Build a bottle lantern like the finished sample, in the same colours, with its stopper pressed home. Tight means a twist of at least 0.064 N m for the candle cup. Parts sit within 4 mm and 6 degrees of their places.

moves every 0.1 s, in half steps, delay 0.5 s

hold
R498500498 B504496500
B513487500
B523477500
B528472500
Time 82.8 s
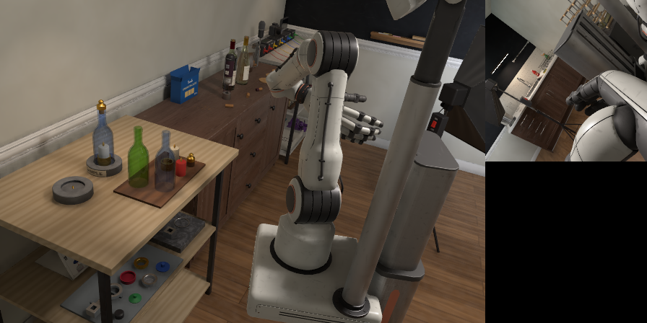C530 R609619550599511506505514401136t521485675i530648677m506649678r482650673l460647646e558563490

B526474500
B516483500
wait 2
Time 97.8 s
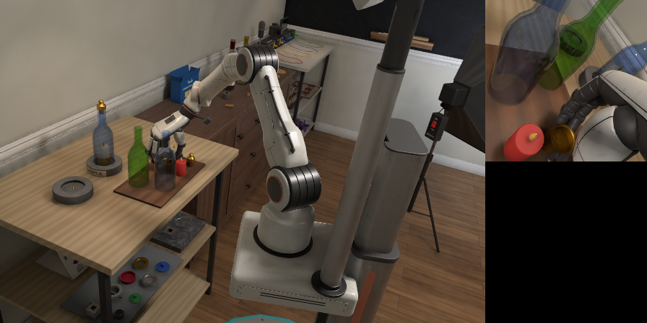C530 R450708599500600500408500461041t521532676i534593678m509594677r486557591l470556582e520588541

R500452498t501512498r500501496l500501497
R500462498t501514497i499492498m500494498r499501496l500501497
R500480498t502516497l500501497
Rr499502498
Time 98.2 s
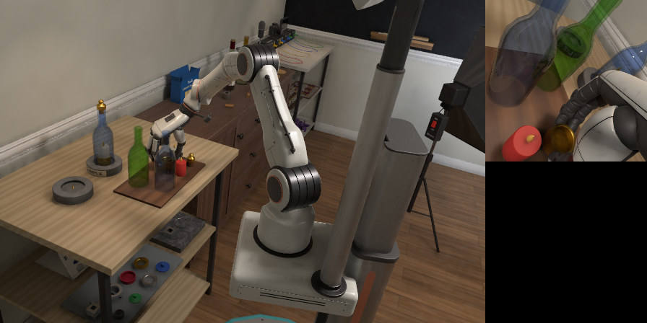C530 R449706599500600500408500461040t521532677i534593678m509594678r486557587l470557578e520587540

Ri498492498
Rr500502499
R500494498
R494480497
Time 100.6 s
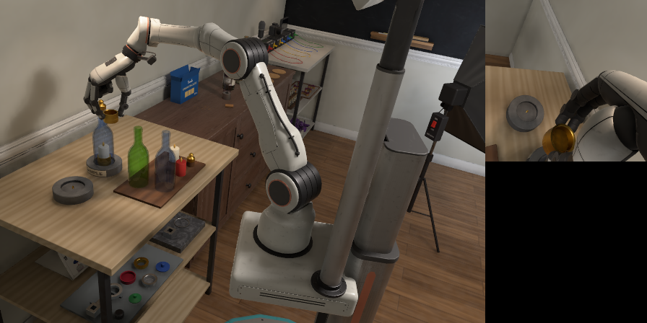C530 R404652571500600500408500461040t522532677i534593678m509593678r486561580l469559572e509580521

R453582466
R462586475500502502500
R471582483
R485568491
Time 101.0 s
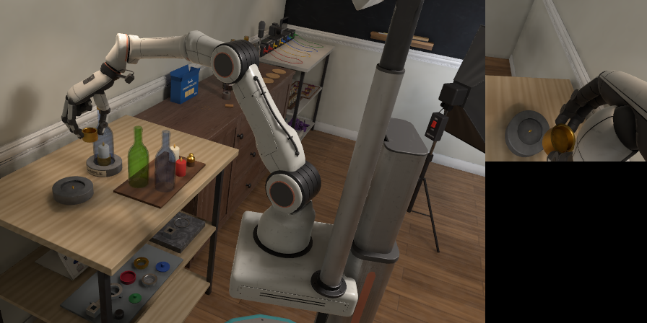C530 R391664556501600500408500461040t522532677i534593678m509593678r486561580l469559572e503582517

R494548497502500502500
R502524502
hold
hold
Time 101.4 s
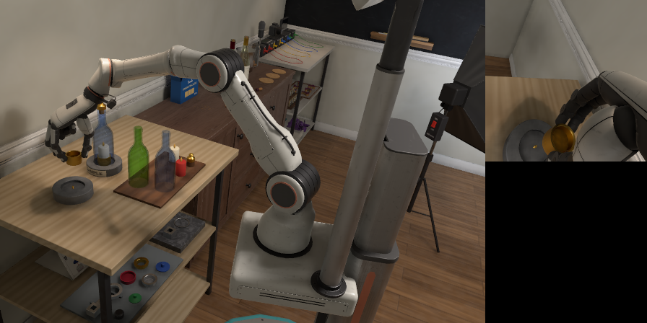C530 R380683548501600499408501461040t522532677i534593678m509593678r486561580l469559572e494589517

hold
hold
hold
hold
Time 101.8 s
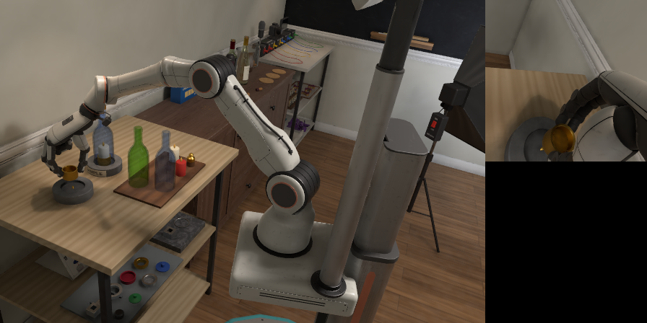C530 R378694547501600500408501461040t522532677i534593678m509593678r486561580l469559572e491593518

R502496502
hold
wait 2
R507510495
R509524493
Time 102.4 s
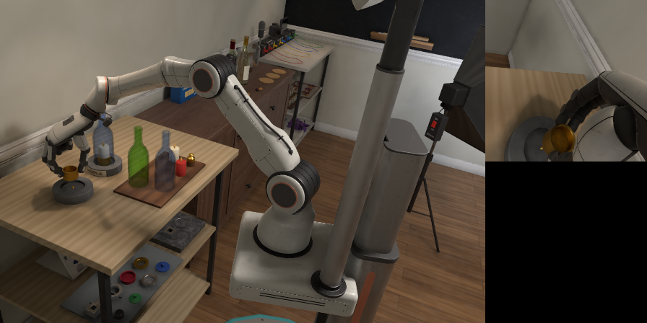C530 R378694547500600500408500461040t522532677i534593678m509593678r486561580l469559572e491592518

R509530493t500515497
R507528495
R505522494
R502516498
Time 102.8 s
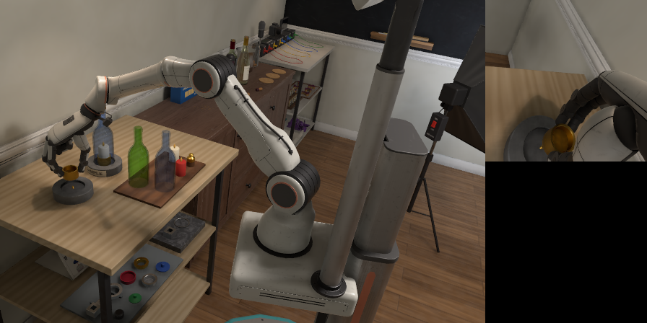C530 R378694548500600500408500461040t522532677i534593678m509593678r486561580l469559572e491593518

R502512500
R502514500
R502506498500504500500
R502502498500510500500
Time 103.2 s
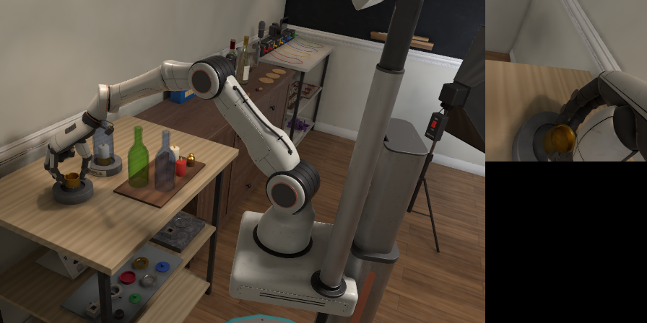C530 R379701546501600500408500462040t521532677i534593678m509593678r486561580l469559572e490593519

R502502498500530500500
R502502498500550502500
R502502496502558502500
R502500496502550500500
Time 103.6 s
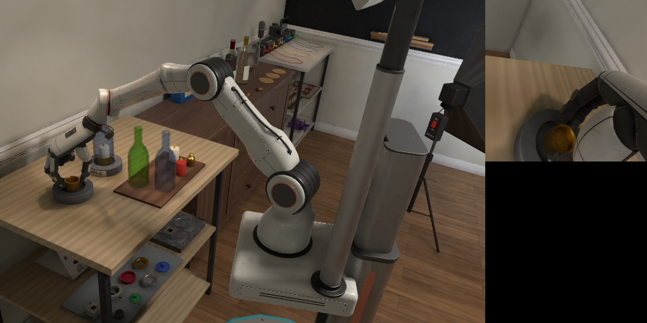C530 R379704546500600500408500462040t521532677i534593678m509593678r486561580l469559572e489595519

R502500496502538500500t503515497i499492498
R502500496500530500500
R502500496500526500500
R503500494502526500500
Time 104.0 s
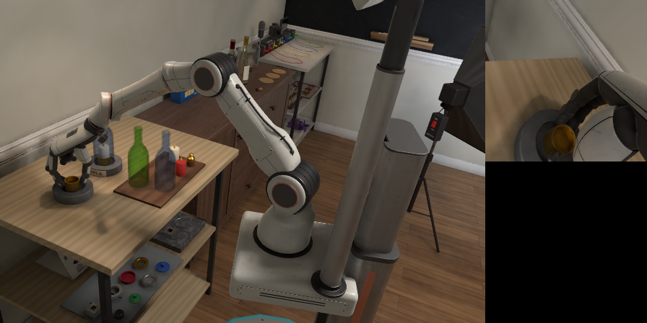C530 R379704547500600499401500488040t520532677i534593678m509594678r486561580l469559572e492591516

R503500494502528500500
R503500494500528500500
R501500492500520500500
hold
